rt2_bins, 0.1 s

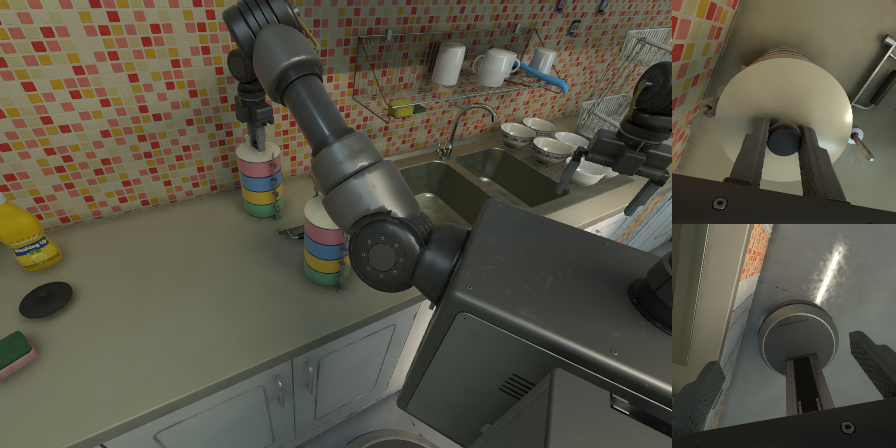R 457 -7 322, 0 0 -100, 0 -100 0, 110. L 363 765 222, 1 0 -100, -30 -95 0, 27. Base. Camera -256 186 678, 67 34 -66, 51 -86 7

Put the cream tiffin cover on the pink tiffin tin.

0 128 128 128 128 128 128 0 128 128 128 128 128 128 154 128 128 128
